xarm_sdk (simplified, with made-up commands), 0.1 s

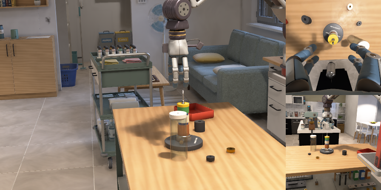R 809 309 243, 0 0 -100, 5 100 0, 86, tips 19 -51 146, 18 51 146, -18 51 147, -18 -51 147. Camera 1114 1885 572, -11 -97 -23, -99 12 -3
arm.set_servo_cartesian([808.6, 308.6, 243.1, 179.9, -0.2, 177.4])
arm.set_gripper_position(580)
arm.move_thumb(18.9, -51.0, 146.2)
arm.move_index(18.4, 51.0, 146.0)
arm.move_middle(-18.4, 50.8, 146.6)
arm.move_ring(-18.4, -50.6, 146.6)

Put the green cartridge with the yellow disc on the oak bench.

arm.set_servo_cartesian([810.0, 308.0, 231.1, 179.9, -0.1, 177.0])
arm.set_gripper_position(583)
arm.move_thumb(18.8, -51.2, 146.2)
arm.move_index(18.4, 51.4, 146.0)
arm.move_middle(-18.4, 50.8, 146.5)
arm.move_ring(-18.4, -51.0, 146.6)
